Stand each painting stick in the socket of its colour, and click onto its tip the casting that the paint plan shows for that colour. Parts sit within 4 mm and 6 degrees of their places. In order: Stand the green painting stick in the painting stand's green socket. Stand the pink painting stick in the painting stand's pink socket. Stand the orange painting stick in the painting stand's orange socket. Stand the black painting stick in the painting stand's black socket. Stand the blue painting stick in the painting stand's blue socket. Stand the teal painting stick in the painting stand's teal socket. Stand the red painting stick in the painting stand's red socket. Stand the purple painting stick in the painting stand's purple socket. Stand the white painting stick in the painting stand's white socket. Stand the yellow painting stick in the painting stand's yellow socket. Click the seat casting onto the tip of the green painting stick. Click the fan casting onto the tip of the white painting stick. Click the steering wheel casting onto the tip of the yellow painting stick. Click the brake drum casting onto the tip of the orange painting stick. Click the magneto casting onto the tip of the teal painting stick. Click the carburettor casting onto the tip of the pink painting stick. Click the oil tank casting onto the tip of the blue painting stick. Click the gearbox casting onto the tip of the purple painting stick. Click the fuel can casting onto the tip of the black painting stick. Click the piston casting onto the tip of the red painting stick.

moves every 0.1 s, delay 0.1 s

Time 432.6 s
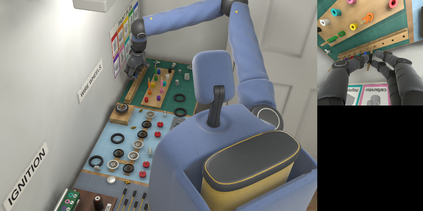C541 R468780643488594532430515430009t500486676i515522678m485512679e580664605

R532484528e531499500
R537488532e534502501
R538487532e533502500
R537487532e531503500
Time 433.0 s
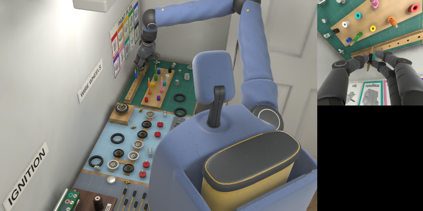C541 R485774659488594532430515430009t500486676i515522678m485512679e594663605

R538488532e530503499
R538488532e528502498
R539488531
R541490527
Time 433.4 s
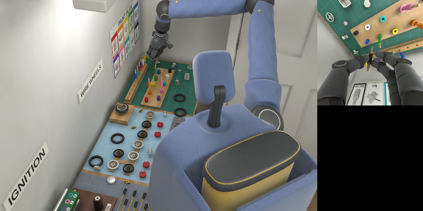C541 R502770673488594532430515430009t500486676i515522678m485512679e608663604

R543495523
R537508515
R529521508e525527506
R516527502e515528508
